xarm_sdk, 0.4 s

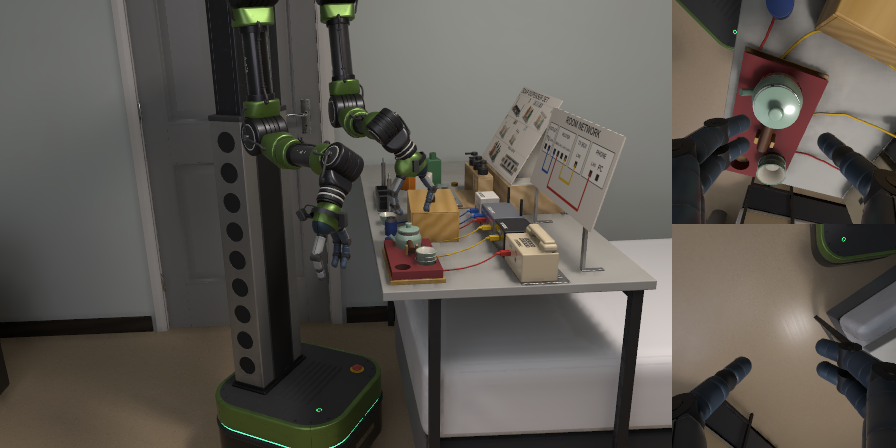R 395 -448 111, 0 0 -100, 4 100 0, 59, tips 0 -39 145, 12 37 146, -12 37 147. L 433 -50 141, 6 -9 -99, 75 67 -1, 61, tips 0 40 145, 12 -39 146, -12 -39 147. Base. Camera 1064 -1633 654, -46 83 -31, 88 47 -4
right.set_servo_cartesian([394.7, -448.2, 110.6, 179.7, 0.0, 177.9])
right.set_gripper_position(396)
right.move_thumb(0.0, -38.8, 145.0)
right.move_index(11.5, 36.8, 146.4)
right.move_middle(-11.5, 37.3, 146.5)
left.set_servo_cartesian([433.5, -49.5, 141.3, -179.3, 6.0, 131.9])
left.set_gripper_position(414)
left.move_thumb(0.0, 39.8, 145.2)
left.move_index(11.5, -38.6, 146.5)
left.move_middle(-11.5, -38.9, 146.8)
base.move(0.0, 0.0, 0.0)

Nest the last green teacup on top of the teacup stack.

right.set_servo_cartesian([394.8, -448.1, 110.6, 179.7, 0.0, 177.9])
right.set_gripper_position(399)
right.move_thumb(0.0, -38.2, 145.1)
right.move_index(11.5, 37.1, 146.4)
right.move_middle(-11.5, 37.7, 146.5)
left.set_servo_cartesian([355.3, 51.5, 141.8, -179.6, 5.4, 142.6])
left.set_gripper_position(418)
left.move_thumb(0.0, 40.1, 145.2)
left.move_index(11.5, -39.0, 146.5)
left.move_middle(-11.5, -39.3, 146.9)
base.move(0.1, -0.1, 0.0)
